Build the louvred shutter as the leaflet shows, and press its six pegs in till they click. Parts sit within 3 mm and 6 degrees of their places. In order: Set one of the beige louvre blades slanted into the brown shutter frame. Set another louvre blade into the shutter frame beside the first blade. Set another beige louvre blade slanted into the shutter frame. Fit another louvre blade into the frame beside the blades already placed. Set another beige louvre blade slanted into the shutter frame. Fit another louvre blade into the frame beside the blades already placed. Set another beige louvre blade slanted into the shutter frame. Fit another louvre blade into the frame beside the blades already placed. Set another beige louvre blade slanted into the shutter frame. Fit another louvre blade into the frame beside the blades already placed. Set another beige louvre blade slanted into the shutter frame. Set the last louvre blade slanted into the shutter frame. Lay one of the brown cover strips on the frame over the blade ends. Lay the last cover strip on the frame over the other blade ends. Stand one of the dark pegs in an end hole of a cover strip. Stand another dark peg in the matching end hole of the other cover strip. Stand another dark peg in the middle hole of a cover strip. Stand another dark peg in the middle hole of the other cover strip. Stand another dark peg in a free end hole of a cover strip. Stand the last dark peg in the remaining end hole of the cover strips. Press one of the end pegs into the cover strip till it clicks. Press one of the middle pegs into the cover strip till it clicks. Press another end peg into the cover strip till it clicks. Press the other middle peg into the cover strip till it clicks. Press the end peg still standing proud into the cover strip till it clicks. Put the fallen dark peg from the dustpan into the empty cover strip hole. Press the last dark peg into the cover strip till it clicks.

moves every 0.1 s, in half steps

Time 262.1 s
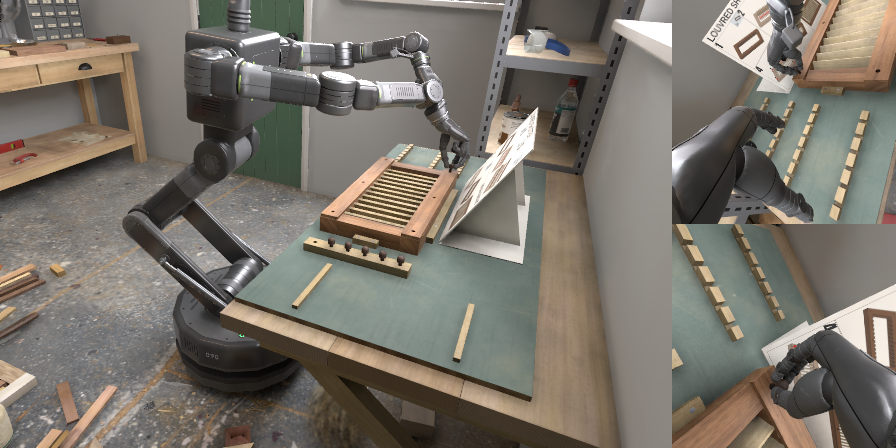C528 R592616575497598479600503504006t515535624i523554625m506560625r490543556l478542551e500561543 L578591645500600500455500589096t515512623i524394624m506394625r490460566l478461560e505560706

Rt501500500i500499500m500499500
Rt501499500i500501500m500501500
Rt501498500i500502500m500502500
Rt500498500i500503500m500502500
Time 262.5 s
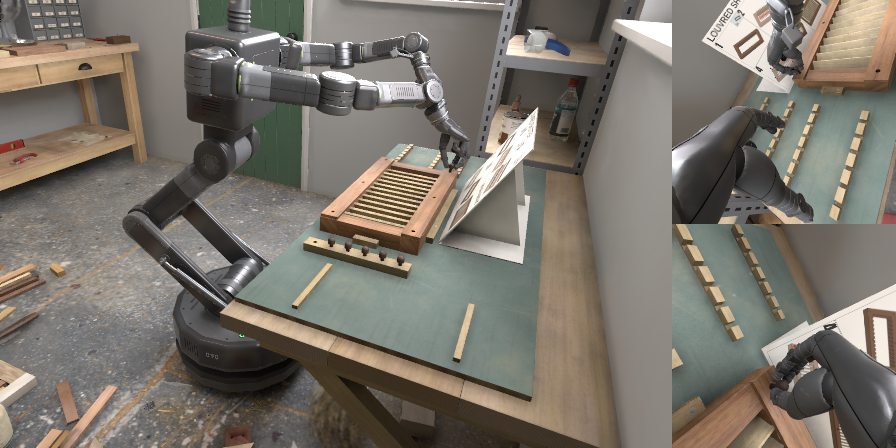C528 R592616575497598479600504504009t516533624i523554625m506561626r490543556l478542551e500561543 L578591645499600500455500589096t515512623i524394624m506394625r490460566l478461560e505560706

Rt500497500i500503500m500503500
Rt500492500i501513500m500508500r500498503l501498502
Ri500513500r500499503l501498503
Rt500494500i500510500m500504500r500498507l501498505
